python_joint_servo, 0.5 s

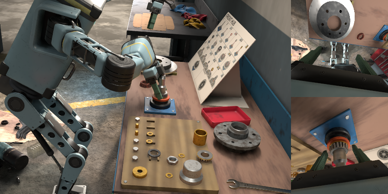R joints 106 50 -87 132 -128 93 95, 469 -214 51, 45 -12 -89, 24 97 0, 77. L joints 138 57 -95 110 -56 92 -123, 420 227 209, -23 -27 -94, 5 -96 27, 110. Torso joints 380. Base. Camera 346 -1474 654, 4 89 -45, 100 -1 7
right.servo_j([1.855, 0.876, -1.524, 2.298, -2.241, 1.620, 1.652])
right.gripper.move(0.077)
left.servo_j([2.416, 0.987, -1.651, 1.928, -0.976, 1.601, -2.149])
left.gripper.move(0.110)
torso.move(0.380)
base.move(0.000, 0.000, 0.000)

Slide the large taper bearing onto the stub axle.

right.servo_j([1.924, 0.879, -1.450, 2.315, -2.124, 1.680, 1.621])
